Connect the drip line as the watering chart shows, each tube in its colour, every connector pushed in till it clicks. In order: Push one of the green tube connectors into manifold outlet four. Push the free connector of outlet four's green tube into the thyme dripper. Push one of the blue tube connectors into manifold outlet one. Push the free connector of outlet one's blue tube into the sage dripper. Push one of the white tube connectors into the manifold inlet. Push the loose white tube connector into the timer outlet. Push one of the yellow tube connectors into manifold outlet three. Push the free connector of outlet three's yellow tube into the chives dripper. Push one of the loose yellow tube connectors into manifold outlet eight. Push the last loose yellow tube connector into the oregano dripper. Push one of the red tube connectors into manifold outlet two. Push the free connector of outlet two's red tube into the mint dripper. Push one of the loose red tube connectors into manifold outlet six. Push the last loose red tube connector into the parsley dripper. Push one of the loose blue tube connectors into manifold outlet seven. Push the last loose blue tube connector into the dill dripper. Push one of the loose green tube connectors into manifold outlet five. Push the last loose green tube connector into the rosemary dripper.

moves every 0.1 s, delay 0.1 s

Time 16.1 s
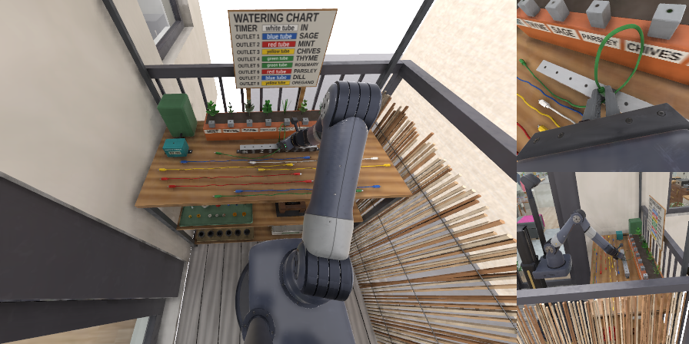C554 R526660410452570553574500568011e547554328

hold
R500504499
R500500499
R500499499
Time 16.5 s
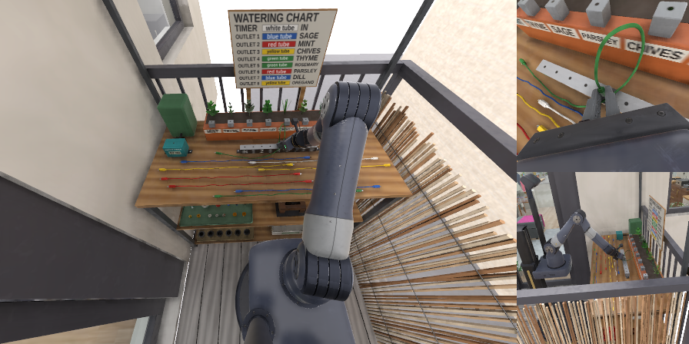C554 R526660410452571552574500567011e547553327

hold
hold
hold
hold
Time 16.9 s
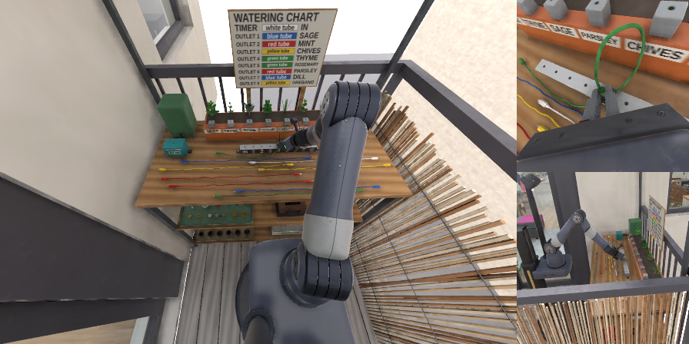C554 R526660410452571552574500567011e547553327

hold
hold
hold
hold
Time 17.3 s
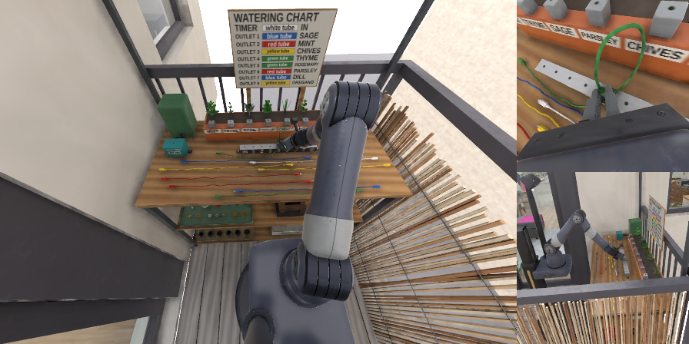C554 R526660410453571552574500567011e547553327

hold
R501499499500500500514
R501499499500500500509
hold
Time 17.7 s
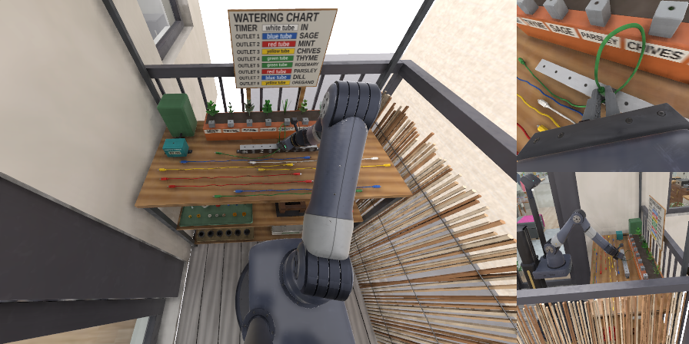C554 R526660410453571552574500567020e547553327

hold
R500502499500500500506
R502498497500500501500
R505493494500501501500
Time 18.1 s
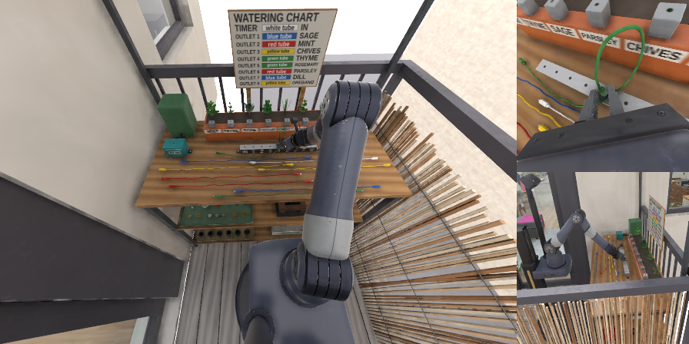C554 R527660409452571552574500567026e547553327

R507486489498503503500
R507480483495506506500
R497479482490511511500
R482484483485516516500
